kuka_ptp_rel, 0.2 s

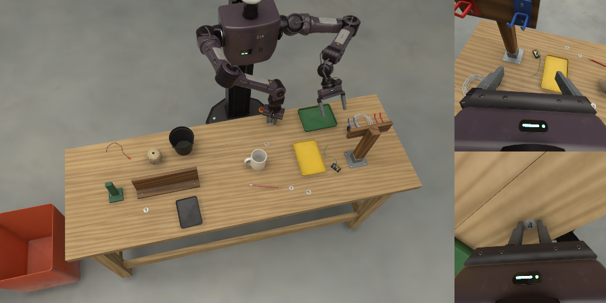R joints 101 -5 -120 92 -59 10 35, 395 70 12, 0 0 -100, -48 -88 0, 28. L joints 52 82 -42 129 -66 -36 -48, 526 332 225, 76 11 -64, 14 -99 0, 110. Torso joints 730. Base. Camera 1425 -404 1729, -46 10 -88, 21 98 0

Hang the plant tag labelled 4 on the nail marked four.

R: PTP_REL {A1 0.02, A2 -0.11, A3 -0.05, A4 -0.12, A5 -0.08, A6 -0.01, A7 -0.02}
R: GRIP(24.5)
